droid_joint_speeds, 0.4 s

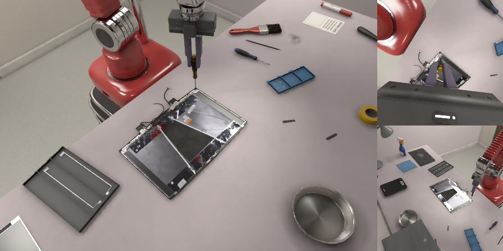R joints -13 -13 130 -3 62 74, 342 61 144, 2 -4 -100, 87 49 0, 17. Camera 797 -412 720, -43 39 -82, 74 67 -6

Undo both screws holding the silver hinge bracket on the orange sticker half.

[0.01, 0.05, -0.04, 0.02, 0.07, 1.77, 0.94]
